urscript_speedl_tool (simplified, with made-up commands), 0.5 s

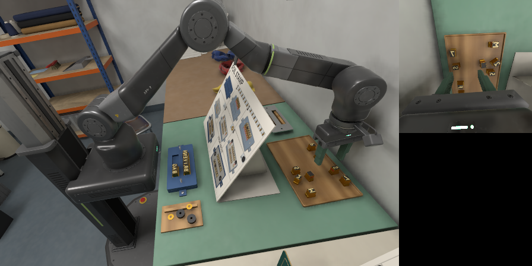R 319 466 398, -1 100 0, -99 -1 -17, 58. Base. Camera 541, -9 62 78, 99 14 0

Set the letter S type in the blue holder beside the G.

speedl(in_tool([0.006, -0.019, 0.038, 0.00, 0.00, -0.02]), a=5)
rq_move(120)
set_base([0.000, 0.000, 0.000])
